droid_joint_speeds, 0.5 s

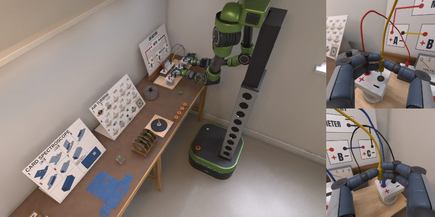R joints 5 -19 84 -42 28 123, 519 -274 983, 90 -44 0, -44 -89 9, 4, tips 0 -12 127, 12 9 130, -12 9 130. L joints -50 8 50 55 43 43, 547 -30 951, 91 41 0, 41 -91 -7, 4, tips 0 13 127, 12 -8 130, -12 -9 131. Torso joints 793. Base. Camera -160 1328 2138, 34 -59 -73, -87 -48 -2

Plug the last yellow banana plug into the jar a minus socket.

[0.00, 0.00, 0.00, 0.00, 0.00, 0.00, 1.00, 0.000, 0.000, 0.000, 0.000, 0.000, 0.000, 0.000, 0.000, 0.000, 0.00, 0.07, -0.18, -0.10, 0.07, 0.13, 1.00, 0.000, 0.000, 0.000, 0.000, 0.000, 0.000, 0.000, 0.000, 0.000, 0.000, 0.000, 0.000, 0.000]
